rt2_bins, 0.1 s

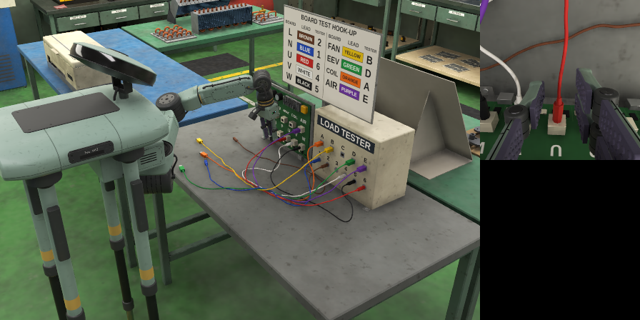R 791 124 964, 20 1 -98, -5 100 0, 30. Base. Camera -328 -1395 1900, 47 74 -49, 84 -54 -2

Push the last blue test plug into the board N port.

0 108 130 129 128 128 145 192 128 128 128
